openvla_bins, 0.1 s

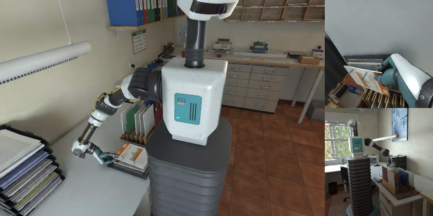R -282 299 1095, 98 -4 21, -4 94 35, 0, tips 15 39 124, 18 54 125, 3 51 125, -13 49 121, -27 54 109. Base. Camera 864, -4 -86 -51

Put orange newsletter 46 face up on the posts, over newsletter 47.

125 128 129 128 127 130 5 128 126 128 128 130 128 128 130 128 128 130 128 128 130 128 128 128 128
